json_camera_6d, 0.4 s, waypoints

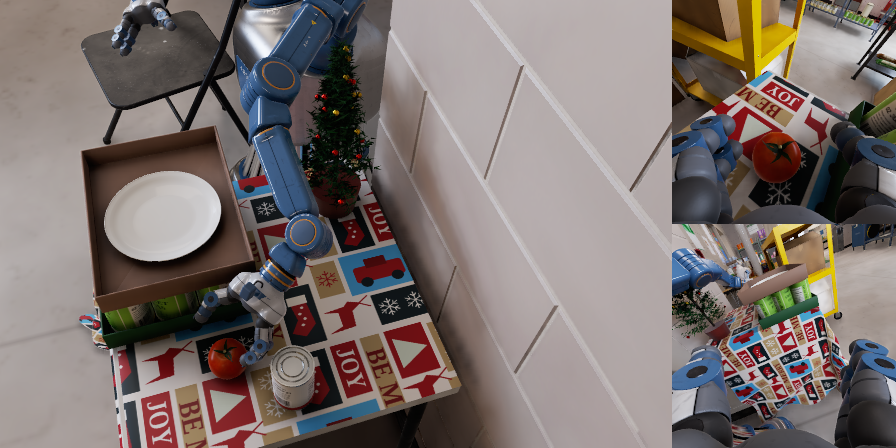R -465 -462 1515, 17 88 -44, -93 29 23, 115, tips 0 -72 116, 15 70 117, -15 70 117. L -185 189 1071, -64 77 -1, -76 -63 18, 88, tips 0 56 116, 15 -55 117, -15 -54 118. Camera 1081, 3 -61 -79
{"right": {"position": [-0.465, -0.462, 1.515], "rotation": [-0.337, -0.371, -0.865, -0.926, 0.294, 0.235], "gripper": 0.115, "thumb": [0.000, -0.072, 0.116], "index": [0.015, 0.070, 0.117], "middle": [-0.015, 0.070, 0.117]}, "left": {"position": [-0.185, 0.189, 1.071], "rotation": [-0.138, -0.122, -0.983, -0.756, -0.628, 0.184], "gripper": 0.088, "thumb": [0.000, 0.056, 0.116], "index": [0.015, -0.055, 0.117], "middle": [-0.015, -0.054, 0.118]}}

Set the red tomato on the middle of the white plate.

{"right": {"position": [-0.465, -0.462, 1.515], "rotation": [-0.337, -0.371, -0.865, -0.927, 0.294, 0.234], "gripper": 0.115, "thumb": [0.000, -0.072, 0.116], "index": [0.015, 0.070, 0.117], "middle": [-0.015, 0.070, 0.117]}, "left": {"position": [-0.187, 0.216, 1.109], "rotation": [-0.184, -0.227, -0.956, -0.768, -0.575, 0.284], "gripper": 0.085, "thumb": [0.000, 0.055, 0.116], "index": [0.015, -0.053, 0.117], "middle": [-0.015, -0.053, 0.118]}}
